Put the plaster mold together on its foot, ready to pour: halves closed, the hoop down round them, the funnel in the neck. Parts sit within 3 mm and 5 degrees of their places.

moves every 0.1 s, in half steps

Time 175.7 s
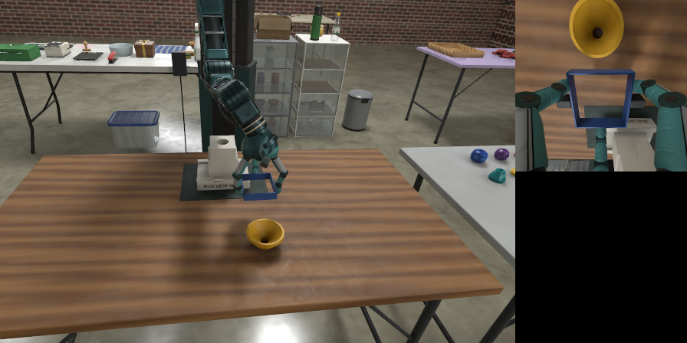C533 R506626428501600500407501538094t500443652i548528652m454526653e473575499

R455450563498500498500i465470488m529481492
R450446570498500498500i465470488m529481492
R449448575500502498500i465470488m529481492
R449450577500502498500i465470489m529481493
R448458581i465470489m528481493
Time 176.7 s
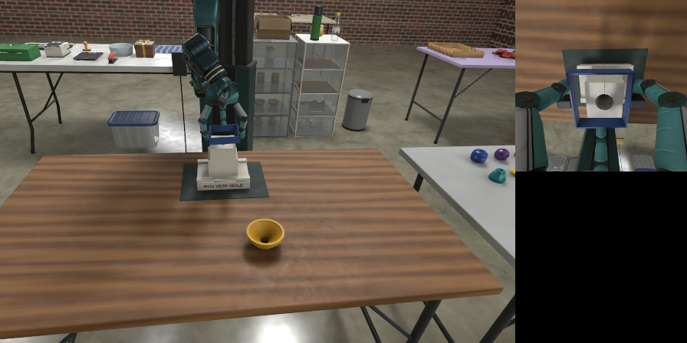C533 R479608471506600495409507540094t500443652i549528652m454526653e459593531

R470518548i465469488m528482493
R482522526i465469488m528482493
R494516509i465469488m527482493
Ri465469488m527482493
R500502500i465469488m527482493
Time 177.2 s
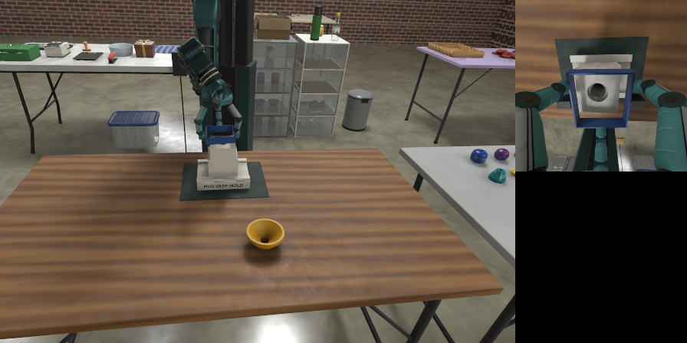C533 R476612476506600495409508540094t500443652i549528652m454526653e458595540

R500500500i465469488m527482494
Ri465469488m527482494
R502502502t501532495i465469488m527482494
R506506501t501532495i465469488m527482494
R506508501498500500500i465468488m527482494
R504506501i465468488m526482494
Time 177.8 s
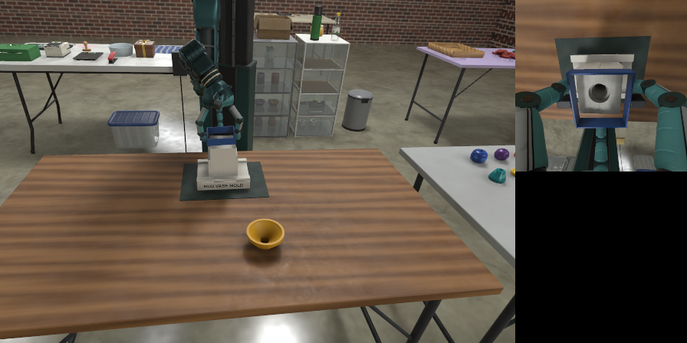C533 R476613477506600495409508540094t500443652i548528652m454526653e458595541

R502506502i465468488m526482494
R500506500t501531495i465468488m526482494
R502506500t501531495i465468488m526482494
R506506501t501532495i465468488m526482494
R506506501499500504500i465468488m526483494
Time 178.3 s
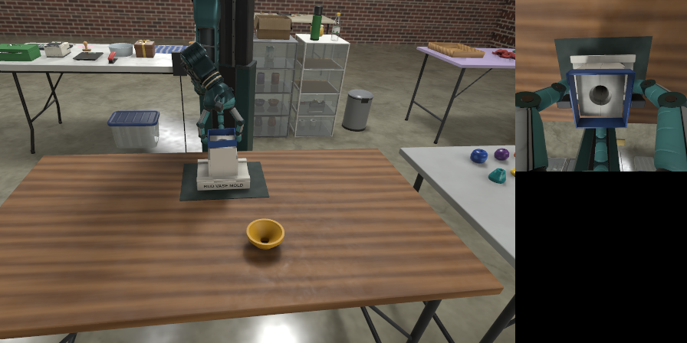C533 R477615477506600494409508540094t500443652i548528652m454526653e459595543

R506504501498500511500t501532495i465468488m526483494
R504502499i466468488m526483494
R501502496501500504500t501532495i466468488m525483494
R499504494505500503500i466468488m525483494
R499506496509500502500i465467487m525483494
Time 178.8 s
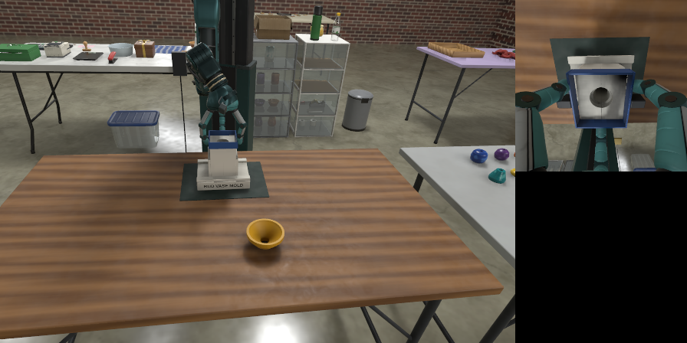C533 R478616476500600495408502540094t500443652i548528652m454527653e459595542

R500508498508500500500t501531495i466468488m525483494
R500510498t501531495i466468488m525483494
R500510500502498500500i467468488m525483494
Rt501532495i466467488m525483495
Rt501532494i466467488m525483494
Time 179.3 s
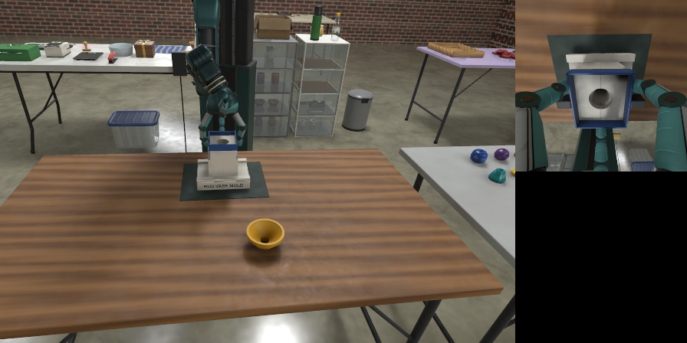C533 R478617476500600498408501539094t500443652i548528652m454527652e459595540

R500504500t501532494i467468488m524483494
Rt501531495i467468489m524483495
R500514500t501531495i467467489m524483495
R500524500t501531495i467467489m524483495
R500530500t501531495i466467488m524483495
R500532500t501531495i467467488m524483495
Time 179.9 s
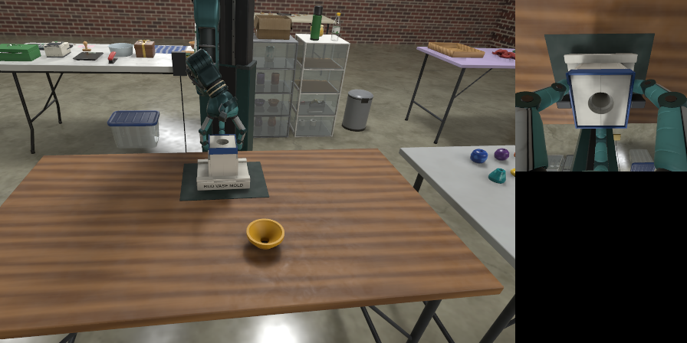C533 R478621476500600498408501539094t500443652i548528652m454527652e459595541

R500530500t501531495i467467488m524483495
R500528500t501531495i467467488m524483495
R500526500t501531495i467467488m524483495
R500522500t501531495i467467488m523483495
R500516500t501531495i467467488m523484495
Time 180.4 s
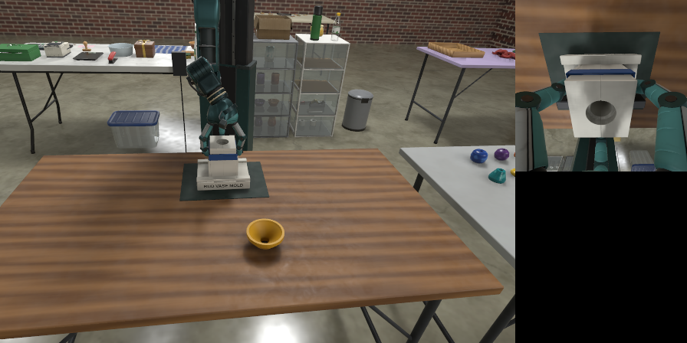C533 R478626476500600498408501539094t500443652i548528652m454527652e459595544

Rt501531495i468467488m523484495
Rt501531495i467467488m523484496
Rt501531495i468467488m523484496
Rt501526497i472471492m519486497
R500510500t500511500i487489499m508494500
R500506500t500499500i500500501m500500501
R500504500t500499500i501500500m499500500
R500502500t500499500i501501500m499501500
R500500500t500499500i501501500m498501500
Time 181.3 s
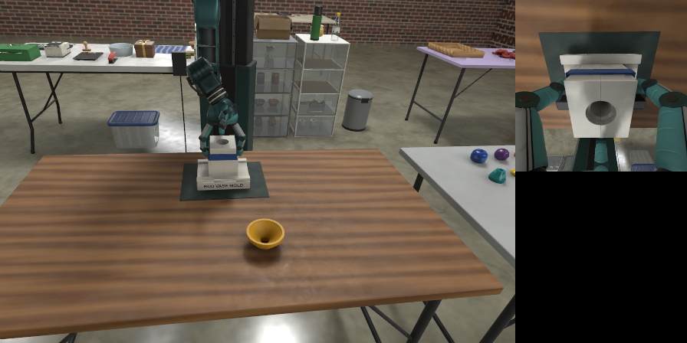C533 R478626476500600499408500539099t500440652i551529652m452528652e459595544

Rt500496500i503502500m496502500
Rt500490500i508505500m490506500
Rt500487500i512507500m487508500
Rt500492500i509505500
Ri504502500
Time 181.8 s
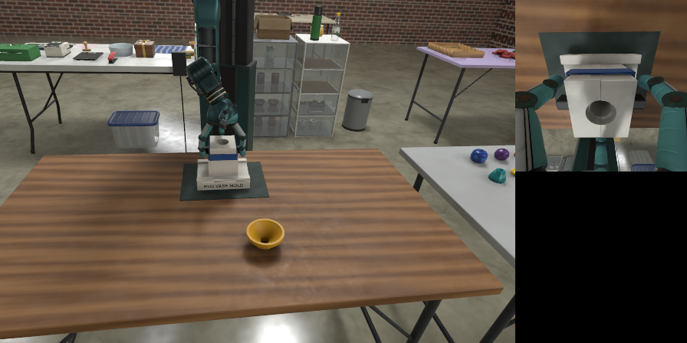C533 R478626476500600499408501539122t500429652i560535653m441534653e459595544

hold
hold
R500496500t500502500
R500484500t500510500i495497500m505497500
R500468500t500513500i490494500m510494500
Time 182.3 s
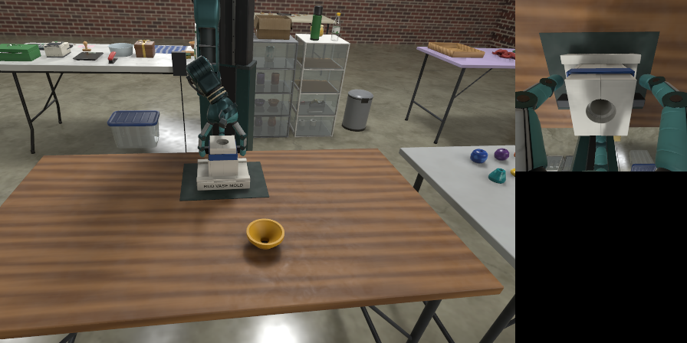C533 R478624476500600498408501539123t500431652i561535653m439535653e459595543

R500458500i490494500m510494500
R502452498500500502500i490494500m510494500
R506450491497498505500t500503500i490494500m510494500
R516452479492494510500t500503500i490494500m510494500
R536464455483484519500t500506500i490494500m510494500
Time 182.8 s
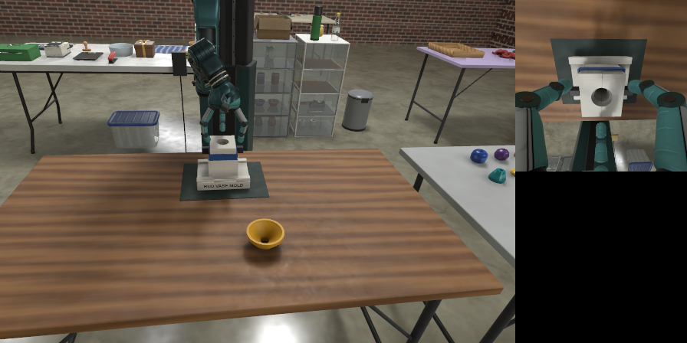C533 R479613475498600496408499538094t500442652i547527653m453527653e460594536

R554480431477476527500t500508500i490494500m510494500
R564498419475470527500t500508500i490494500m510494500
R567510414475466527500t500510500i489494500m510494500
R566526418474466523500t500512500i489494500m511494500
R565542423471466520500t500512500i489494500m511494500
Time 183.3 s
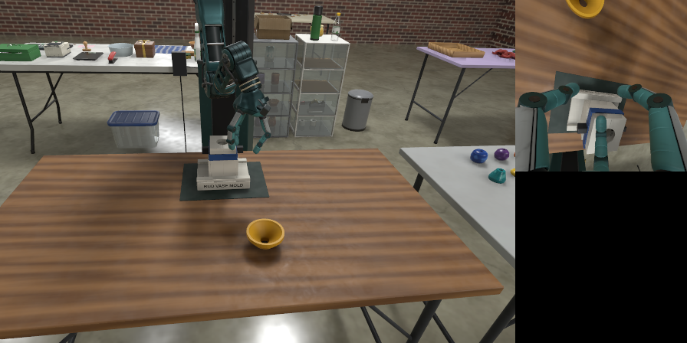C533 R493611454478594473403482516064t500454652i532519653m467519653e470590524

R562556429471464518500t500512500i495497500m509495500
R559564434470464516500t500512500i495497500m505497500
R557568434470464512500t500506500i498499499m501499499
R553570435469464510500t500504498i491495497m507496497
R544568441471468506500t500502500i498499500m501499500
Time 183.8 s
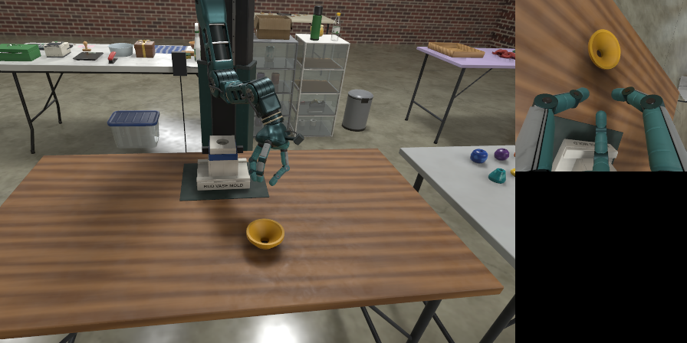C533 R511628433479577440406466490037t500470652i522513652m478513652e475588523

R531560449474474503500t500502500i498499500m502499500
R517546460482482501500t500508498i493496497m507496497
R505532473490490500500t500501501i501501501m499501501
R497518486t500501500i499499500m501499500
Rt500499501i505503502m495503502
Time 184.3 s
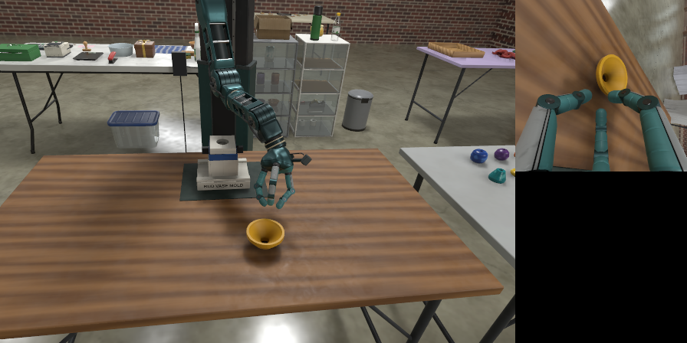C533 R516638423487567427409462481028t500475652i518510651m482510651e477587520

hold
hold
R497514486498500498500
R497526472
R496532466
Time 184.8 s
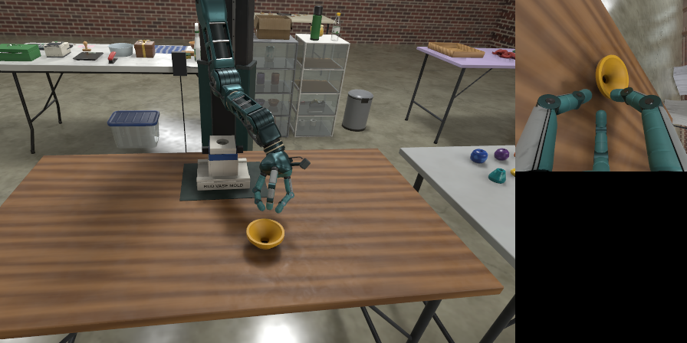C533 R515641420487567427409463482033t500475652i522513652m478513652e477586518

R494532467
R494528471
R496522476
R497512486
hold
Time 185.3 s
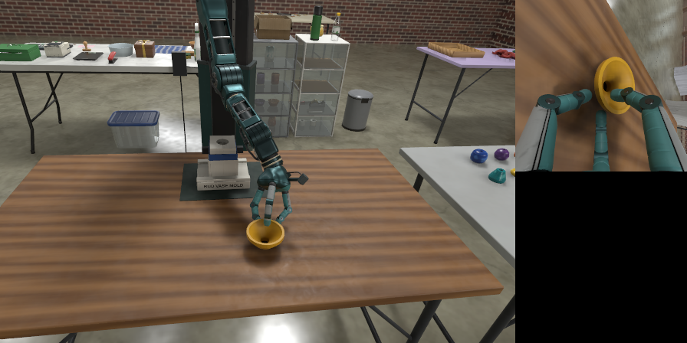C533 R514647413487567427409463482034t500475652i522513652m478513652e479580509

hold
hold
Rt500504500i496498500m504498500
hold
hold
Rt500504500i496498500m504498500
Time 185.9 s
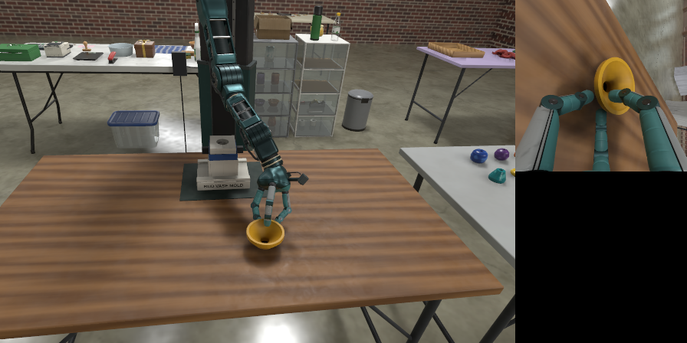C533 R514647413487567427409463482026t500479652i519511652m481511652e479580509

Ri496498500m504498500
Rt500504500i496498500m504498500
Rt500504500i496498500m504498500
Ri496498500m504498500
Rt500504500i496498500m504498500
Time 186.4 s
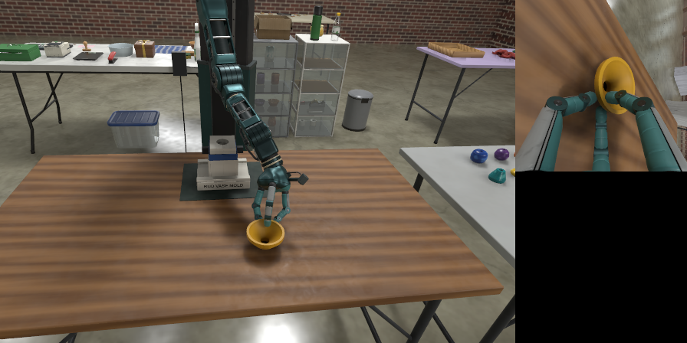C533 R514647413487567427409463482015t500484652i514508652m486508652e479580509

Rt500504501i496498500m504497500
Rt500499500i498499499m502499499
Rt500505497i491495495m509495495
Rt500511493i483490489m516491490
Rt500515492i479488486m519489487
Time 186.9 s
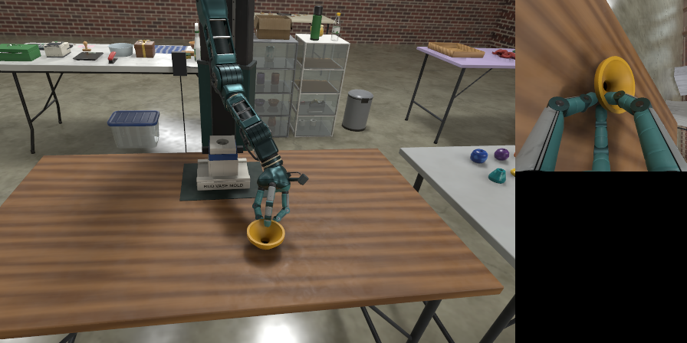C533 R514647413487567427409463482010t500487651i512507652m489506652e479581509

R500490500t500513493m518490488
R500476500i479488486m516491489
R500466500i480488487
R500462500m515492490
R500468500t500510494m515492490
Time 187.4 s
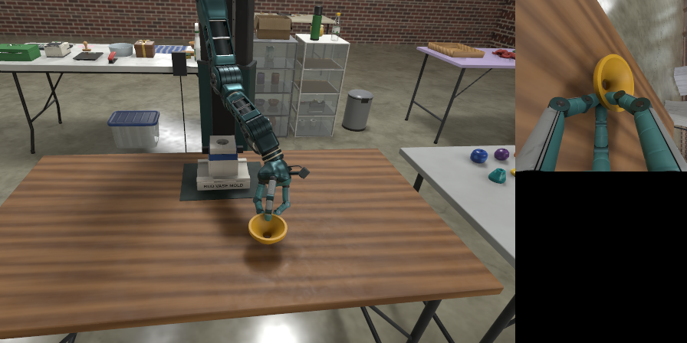C533 R514641413487567427409463482008t500489650i513507652m491505651e478582511

hold
hold
Rt500510495i479488486m516493490
Rm516493490
R497494507498502498500m516493490
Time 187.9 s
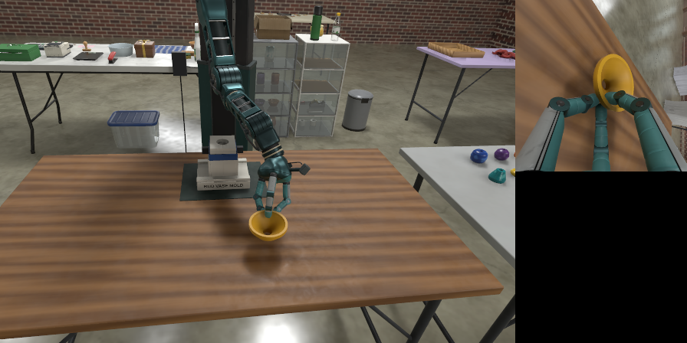C533 R514640413487567427409463482008t500488650i513507652m491505651e478582511

R492486520498506498500m516493490
R485476541500512500500i479487486m516493491
R477462561498520500500t501510495m516494491
R472452577498524500500t501510495m516494491
R469448585498526500500m516494490
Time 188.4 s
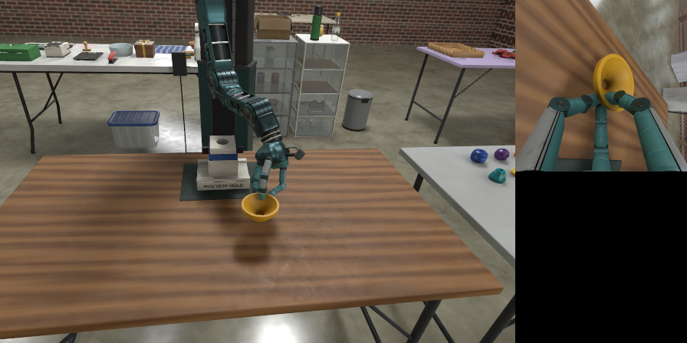C533 R509632426478566428407463494007t500488650i513507652m491505651e474589524

R467446585498528500500i479487485m516494490
R466446588498530500500i479487485m516494490
R466446588498530502500t501510494i479487485m516495490
R467446587498530502500t501510494i479487485m516495490
R468448589498530502500t501510495i479487485m516495491
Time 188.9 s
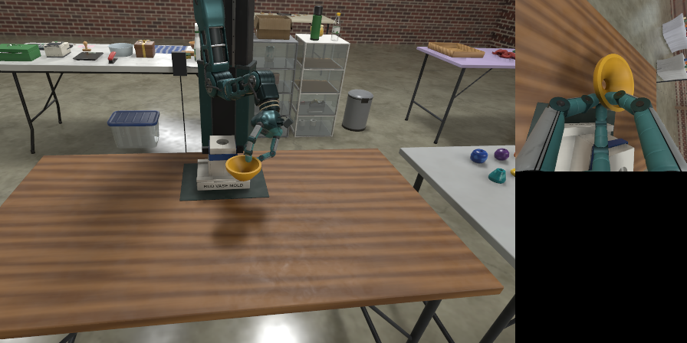C533 R500617450461566436409463519007t500489650i513507652m491505651e469594540

R466450590498530502500t501510495i479487485m516495491
R466454590498532502500t501510495i479486485m516496491
R464460592498532502500t501510495i479486485m516496491
R466472590498530502500t501510495i479486485m516496491
R468486581498526502500t501510495i479486485m516496491
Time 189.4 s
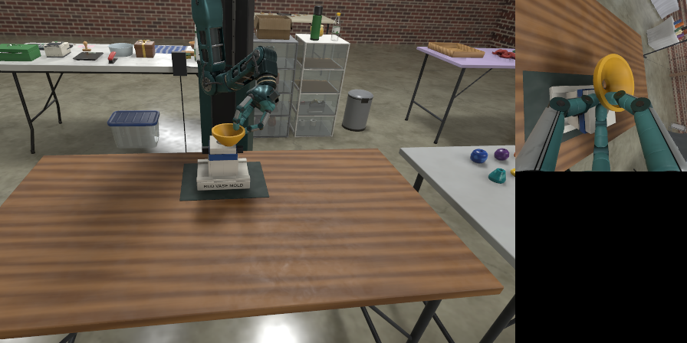C533 R491606475444564448418463543007t500488650i513507652m491505651e464596549

R477504561498520502500t501510495i478486485m516496491
R486518535500512502500t501510495i478486485m516496491
R495520515500506502500t501510495i478486484m516496491
R499512504t501509495i478486484m516497491
R500504500500502502500t501509495i478486484m516497491
